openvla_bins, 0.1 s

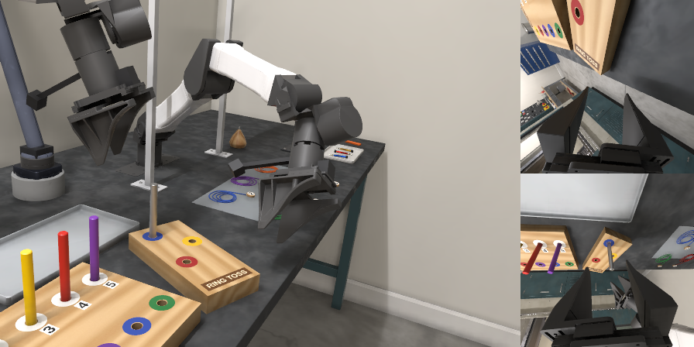R -247 -34 727, 32 91 25, 11 -30 95, 60. L 19 91 735, -17 88 -44, 49 47 74, 60. Camera 398, 10 -94 -33

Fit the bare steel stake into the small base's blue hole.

done
